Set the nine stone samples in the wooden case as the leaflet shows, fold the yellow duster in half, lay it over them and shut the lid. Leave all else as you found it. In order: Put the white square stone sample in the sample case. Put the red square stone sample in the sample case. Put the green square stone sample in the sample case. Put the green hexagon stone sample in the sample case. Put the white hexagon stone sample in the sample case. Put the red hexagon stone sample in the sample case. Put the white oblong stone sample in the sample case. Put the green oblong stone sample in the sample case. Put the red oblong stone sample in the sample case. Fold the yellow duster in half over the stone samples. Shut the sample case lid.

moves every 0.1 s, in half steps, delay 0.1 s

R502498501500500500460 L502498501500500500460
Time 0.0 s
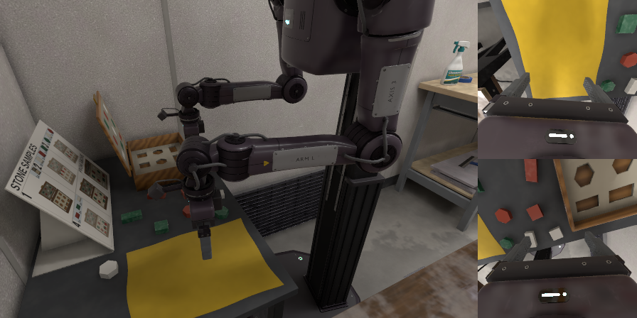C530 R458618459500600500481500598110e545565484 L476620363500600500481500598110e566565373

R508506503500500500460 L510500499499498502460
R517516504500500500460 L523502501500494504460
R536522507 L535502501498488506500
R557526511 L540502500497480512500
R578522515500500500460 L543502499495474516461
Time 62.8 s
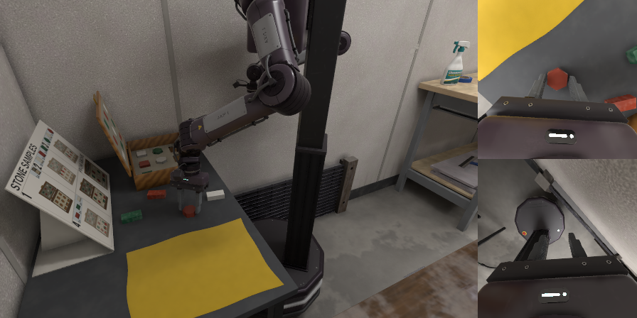C530 R517622554500600500531500595044e603537549 L457645417493597479405500530040e522541392

hold
L502496502
L502484502500500500494
L502468504
L500452524500502500500e531510518
L499442548500504500500e535526537
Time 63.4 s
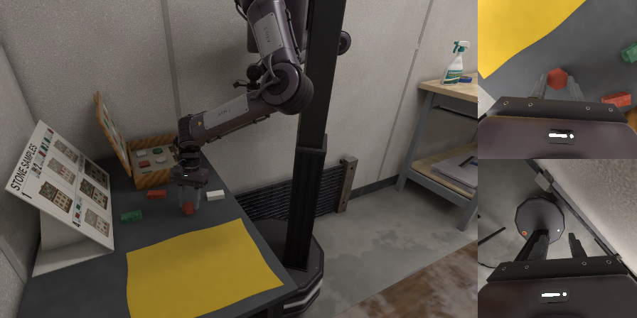C530 R517622554500600500531500595044e603537549 L457641417493598479405500530039e523541392

L493446574498508500500
L485456593498514500500
L477462603500516500500
L467466600500516500500
L459472597500516500500
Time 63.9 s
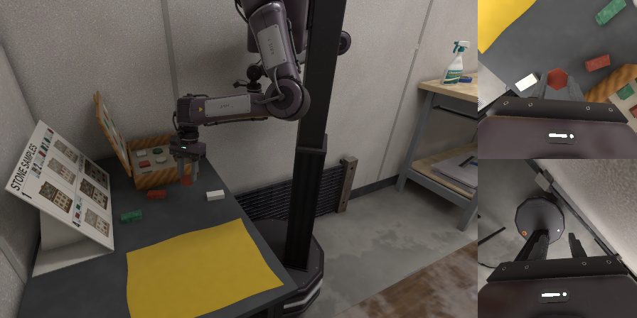C530 R517622554499600500531500595044e603537550 L453628440491597480408500540039e527551405

L449476593500518500500
L440480588500518500500
L432486581500516502500
L424500575502516502500
L425516563502514500500
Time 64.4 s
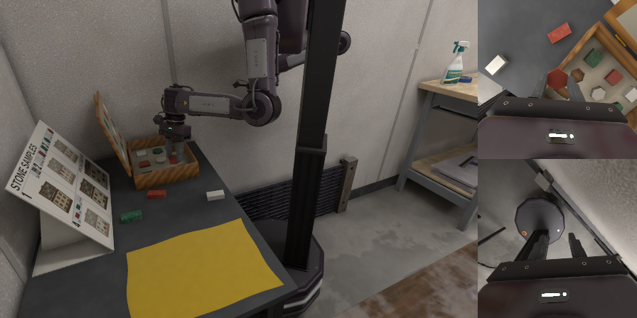C530 R517622554499600500531500595044e603537550 L437623464487597481416500554039e514562424

L445542544500508500500e408492503
L470564522
L490560503502502500500
L500542496
L504520496
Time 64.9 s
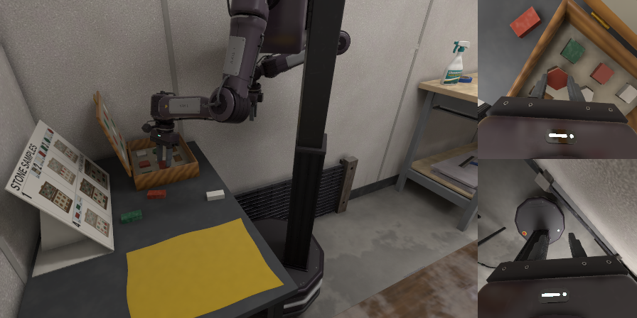C530 R517622554500600500531500595044e603537550 L425636473487597482420500559039e492561425

hold
hold
hold
L504504500
L504510500
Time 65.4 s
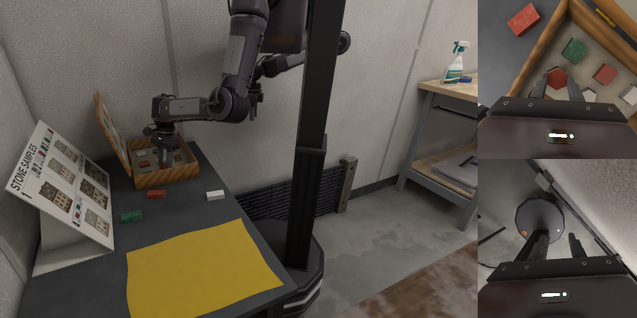C530 R517622554500600500531500595044e603537550 L426638472486598482420500559039e491560424

L504514498
L502514498
L502512500
L502510500
L504508500
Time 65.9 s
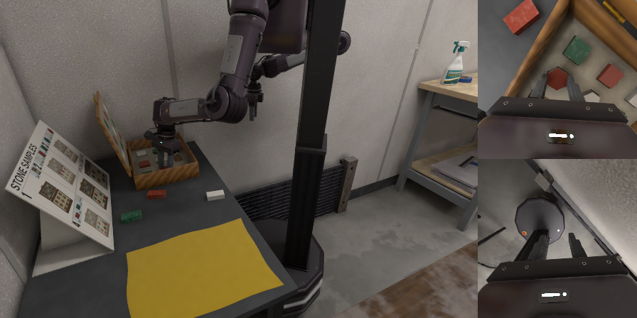C530 R517622554500600500531500595044e603537550 L426642472487597482420500559039e490559423

L502504500
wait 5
L502500498
hold
hold
L502500498500500500510
hold
hold
L502500500
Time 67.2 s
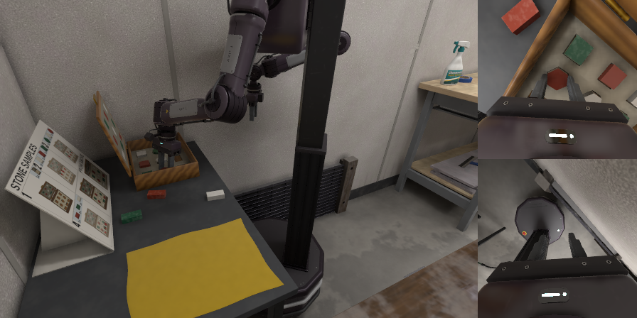C530 R517622554500600500531500595044e603537550 L426643472487597482420500559039e489559423

hold
hold
L502490500
L502476500
L510454503
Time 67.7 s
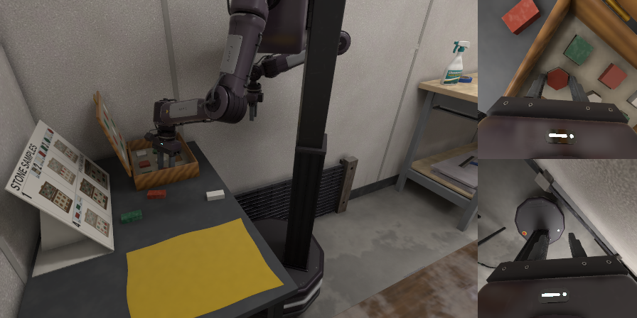C530 R517622554500600500531500595044e603537550 L426642472487597482420500559049e490559423

L524432508
L548432507498506500505
L580450508498516500500
L600470505498526500500
L607488496498532500500e535478434
